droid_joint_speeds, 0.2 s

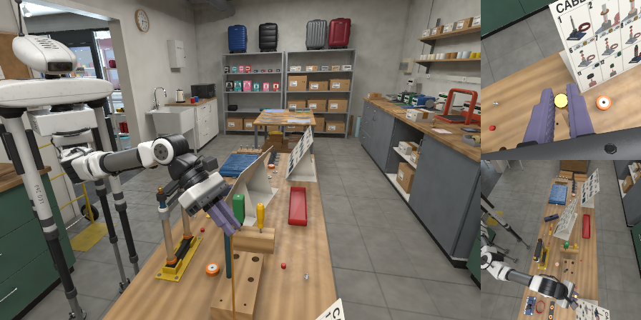R joints 17 98 -75 40 -104 62 9, 1075 71 353, 68 16 -72, 25 -97 2, 15. Torso joints 681. Base. Camera 1414 -251 685, -65 68 -35, 73 68 -3

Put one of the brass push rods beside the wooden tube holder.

[-0.05, 0.01, -0.06, 0.15, -0.07, 0.01, 0.23, 1.00, 0.000, 0.000, 0.000, 0.00]
